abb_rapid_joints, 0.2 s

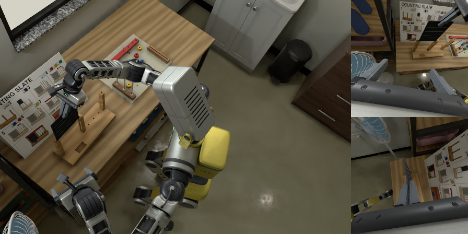R joints 92 3 -51 61 -99 96 -17, 540 54 1133, 15 48 -87, 96 -29 0, 4. L joints 79 74 -30 113 -75 97 7, 397 302 1186, 52 -37 -77, -58 -81 0, 110. Torso joints 378. Base. Camera 177 506 2232, -5 -47 -88, -95 -25 18
T_ROB_R: MoveAbsJ [92.1,3.3,-51.0,61.3,-99.5,96.2,-16.8], vmax, fine, tool0;
T_ROB_R: g_MoveTo 3.6;
T_ROB_L: MoveAbsJ [79.4,74.5,-29.9,112.9,-75.3,96.9,7.1], vmax, fine, tool0;
T_ROB_L: g_MoveTo 110.0;
Set_torso [378.4];
Set_base [0.0,0.0,0.0];

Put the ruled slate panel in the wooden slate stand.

T_ROB_R: MoveAbsJ [90.9,3.8,-51.4,62.5,-99.7,95.5,-16.5], vmax, fine, tool0;
T_ROB_R: g_MoveTo 0.0;
T_ROB_L: MoveAbsJ [79.4,74.5,-29.8,112.9,-75.2,96.8,7.1], vmax, fine, tool0;
